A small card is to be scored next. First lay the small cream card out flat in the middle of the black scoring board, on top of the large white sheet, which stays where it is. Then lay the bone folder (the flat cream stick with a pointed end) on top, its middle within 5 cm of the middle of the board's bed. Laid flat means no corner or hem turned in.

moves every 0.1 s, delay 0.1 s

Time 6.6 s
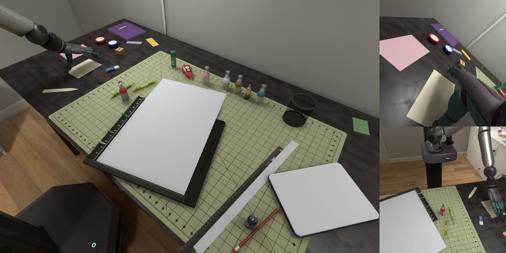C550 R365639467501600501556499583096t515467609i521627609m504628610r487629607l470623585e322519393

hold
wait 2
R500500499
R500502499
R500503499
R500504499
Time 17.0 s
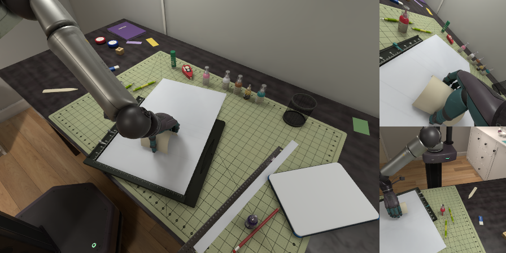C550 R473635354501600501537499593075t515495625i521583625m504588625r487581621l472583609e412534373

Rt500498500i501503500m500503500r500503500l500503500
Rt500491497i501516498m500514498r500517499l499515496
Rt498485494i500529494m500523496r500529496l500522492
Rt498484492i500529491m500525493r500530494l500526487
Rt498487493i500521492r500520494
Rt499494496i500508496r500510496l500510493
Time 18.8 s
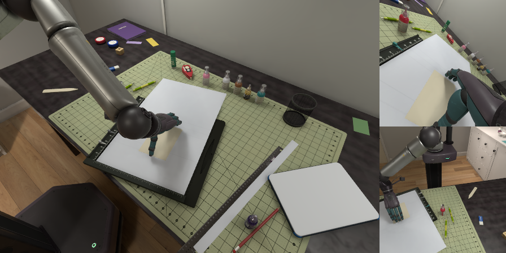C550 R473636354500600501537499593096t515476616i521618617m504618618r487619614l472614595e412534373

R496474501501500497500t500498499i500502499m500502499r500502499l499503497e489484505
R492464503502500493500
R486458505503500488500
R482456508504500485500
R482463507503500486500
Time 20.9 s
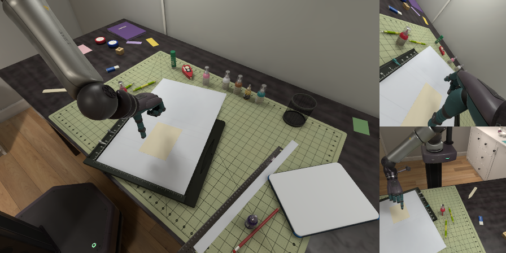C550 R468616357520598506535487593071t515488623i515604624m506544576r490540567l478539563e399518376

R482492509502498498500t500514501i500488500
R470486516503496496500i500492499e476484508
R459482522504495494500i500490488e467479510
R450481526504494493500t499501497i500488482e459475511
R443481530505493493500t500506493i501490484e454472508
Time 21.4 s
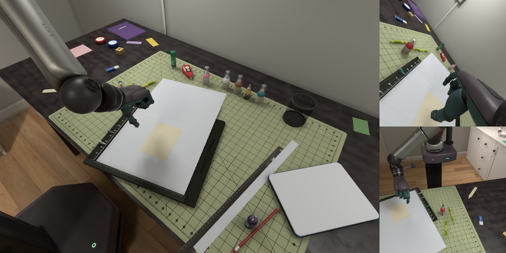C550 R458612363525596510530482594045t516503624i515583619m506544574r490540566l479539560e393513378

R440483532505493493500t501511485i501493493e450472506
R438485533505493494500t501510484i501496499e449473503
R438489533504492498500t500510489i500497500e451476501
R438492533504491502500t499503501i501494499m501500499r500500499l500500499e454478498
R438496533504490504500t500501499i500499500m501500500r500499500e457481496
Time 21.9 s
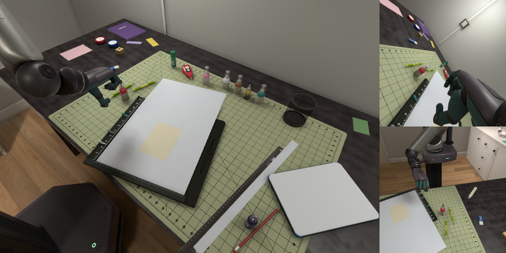C550 R433606377531593519519474595025t516518608i516574608m506544574r490540566l479539560e372502381

R438498533504491504500t500504497i500496499m500500499r500500499e457483494
R438500534503491504500t501511494i501493497m500500497r500501498l500500498e458485493
R438502534503491505500t500501499i500502500m500500501r500500501l500500501e458486492
R438504534503491505500m500500501e461490493
R438506533503491505500m500500502e464493494
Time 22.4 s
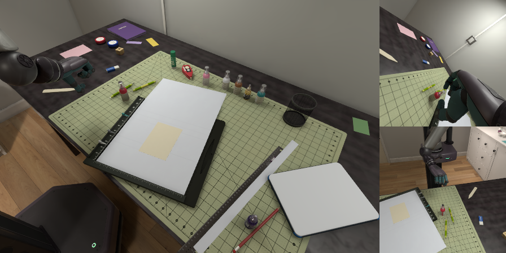C550 R407605392522594527508471595018t516523606i517569606m506543573r490540565l478539559e354495378

R439509533503491505500e466498498
R440513533502491505500e467502502
R441519532499492505500e466506504
R442523532497493505500e465508504
R444527531495494504500e465512506
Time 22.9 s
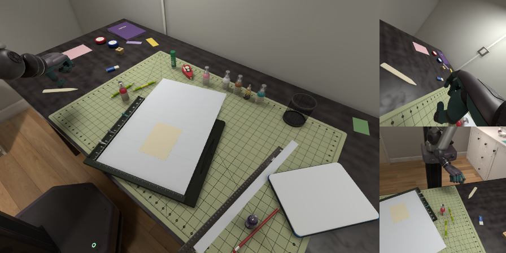C550 R382611406512595530499470595023t516520607i517573607m506543574r490540566l478539560e340494377

R447529530495494504500e468515509
R452530527495494504500e472518511
R457530524495495504500e477519511
R464527520495495504500e481517510
R470522517496496503500
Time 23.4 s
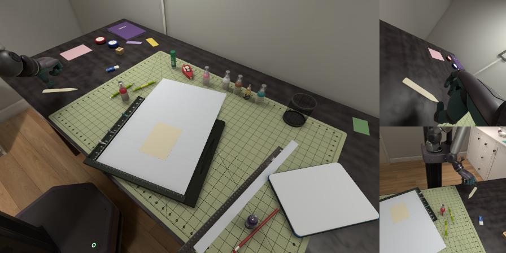C550 R361623418505597524492477597023t516520607i517573607m506543574r490540566l478539560e327500381

R480514511
R490507505499499501500
hold
hold
hold
hold
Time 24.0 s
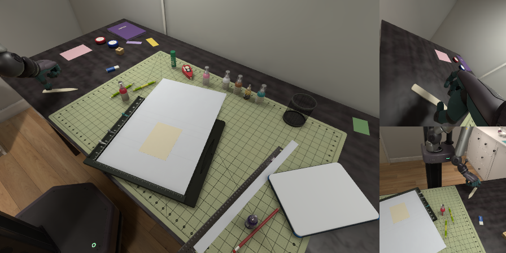C550 R355628421502598521490480597023t516520607i517573607m506543574r490540566l478539560e323504383

hold
R501499498
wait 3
R500506501496499500500
R499514503491498501500
R498521506486498501500
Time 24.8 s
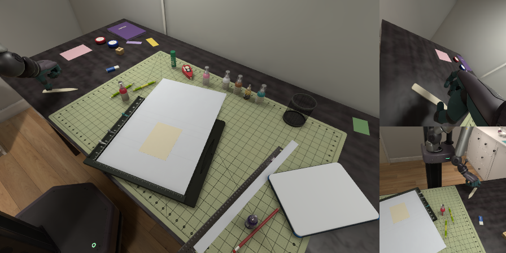C550 R355629421502598519490482598023t516520607i517573607m506543574r490540566l478539560e323504383

R498525507484498501500
R499525506487498501500
R499524504
R500521502496499500500
R499517500e495517511
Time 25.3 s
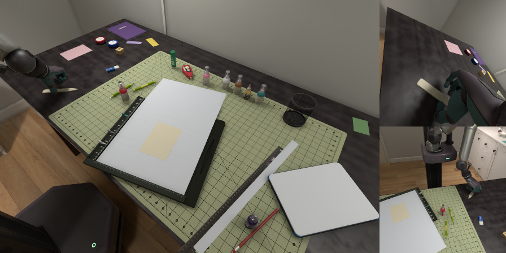C550 R354639423500600501487499599023t516520607i517573607m506543574r490540566l478539560e327507387

R500510499
hold
hold
Rt501505500i501495501
hold
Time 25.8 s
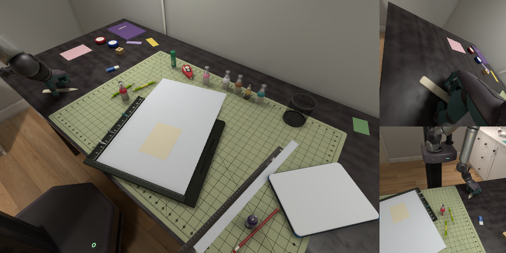C550 R354643423500600500487500599023t516520607i517573607m506543574r490540566l478539560e326511390

Ri500495500
Rt500503500i500495500
Ri500495500
Rt500502500i501495500
Rt501503500i501495500
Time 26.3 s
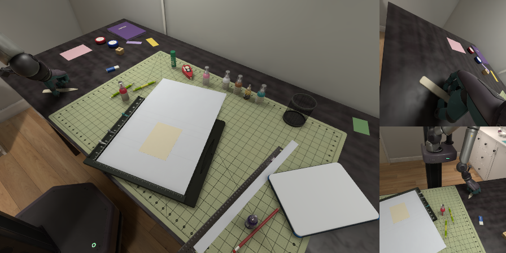C550 R354643423500600500487500599012t517526607i518565608m506543574r490540566l478539560e326511390

Rt501503500i501495500
Rt500501500i500499500
Rt500501499i500498499m500500499r500501499l501500499
Rt500504497i501496497m500500497r500500497l501500497
Rt500505497i501494496
R500500499i501494497m500500497r500500497l501500497
Rt500505498i501492497m500500497r500500497l501500497
Rm500500497r500500497
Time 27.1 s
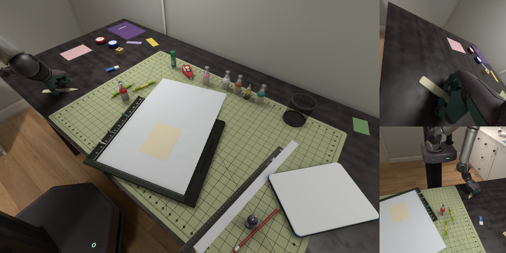C550 R354643423500600500487500599008t518529606i518562608m506544571r490540563l479539557e326511390

Rm500500497r500500497l500500498
Rm500500497r500500497l500500498
hold
Rm500500497r500501498l500501498
R500498499
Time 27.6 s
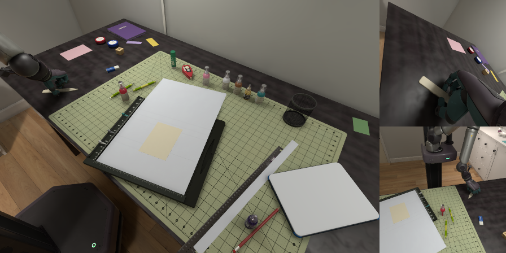C550 R354643423500600500487500599008t518530607i518562608m506544566r490540559l479539553e326511390

R500494499
R500489499m500501498r499501499l500501499
R501484499
R502480498502500500500
R504476496504500500500r500501499l500501499
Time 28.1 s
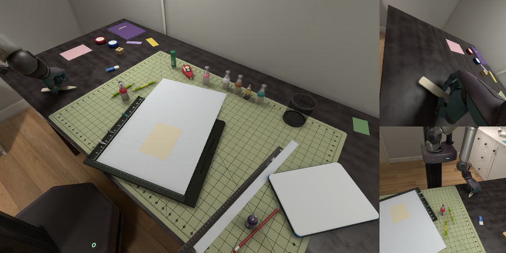C550 R354639423500600500487500599008t518529607i518562608m506545563r490541557l478541552e327509388

R506473494507500499500
R509470492511500499500e498486487
R509475492511500499500r500502499
R506484494508500499500
hold
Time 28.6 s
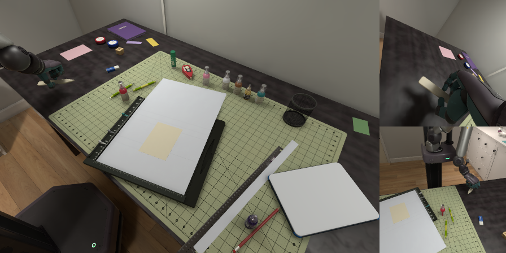C550 R357629422501599512487488598009t518529607i518562608m506545563r490543556l478542551e327502383

hold
hold
hold
R507493494502502500500
R514487490503503499500
R524478484505505498500
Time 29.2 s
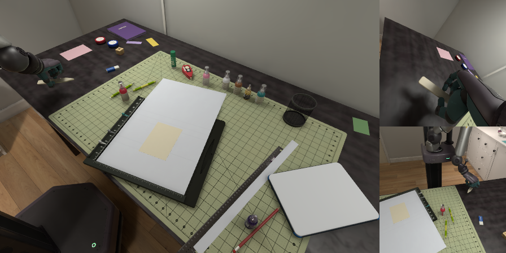C550 R358627421502599515487486598009t518529607i518562608m506545563r490543556l478542551e327501382

R531473479506506497500
R538467474508508497500e516482485
R544465470509509497500
R548466468509509496500
R552469466509509496500
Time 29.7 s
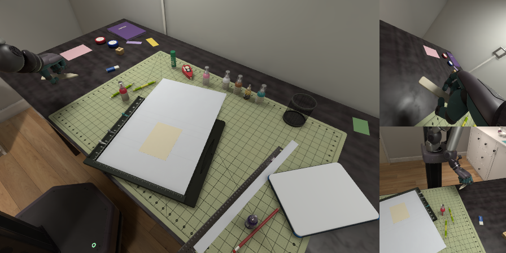C550 R373615412508597524497476597009t518529607i518562608m506545563r490543556l478542551e333495377

R554474465507510496500e530492493
R555479465505512496500e529495496
R556485465503513497500e528499500
R557489465501514497500e530502502
R559494464499514497500e532506506
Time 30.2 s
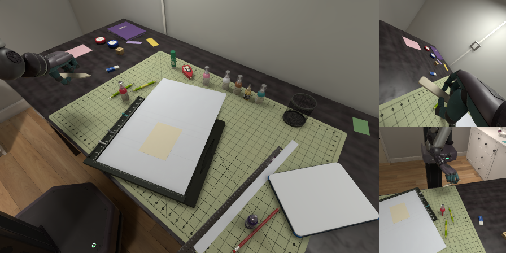C550 R396606399517594530510468594009t518529607i518562608m506545563r490543556l478542551e345491374

R559498464498514497500e535510509
R559501463498513497500e538514511
R559502464499513498500e540516510
R559503464499513498500e541518509
R558505464499514498500e541520508
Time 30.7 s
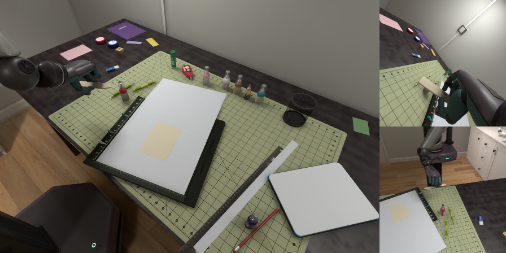C550 R420605384526593524527469591009t518529607i518562608m506545563r490543556l478542551e360495377

R558509464498514498500
R558512465498515499500
R557517466496513503500
R556522467495511508500e545527499
R555527468494510513500e546530498
